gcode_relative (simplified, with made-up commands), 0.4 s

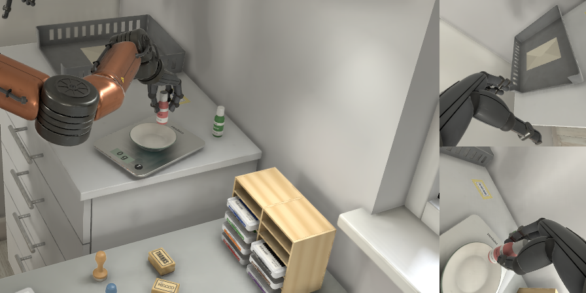R 468 -467 110, 4 -4 -100, 95 -30 5, 17, tips 13 23 104, 18 53 105, 3 54 105, -10 48 102. L 523 -27 204, 0 0 -100, -100 0 0, 81, tips 13 10 103, 18 -89 104, 3 -89 105, -11 -90 102. Camera -822 -1105 973, 78 29 -55, 42 -90 12

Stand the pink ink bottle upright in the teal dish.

T1 G91 G1 X-20.7 Y0.5 Z-24.2 A0.1 B0.2 C0.0 S2.9
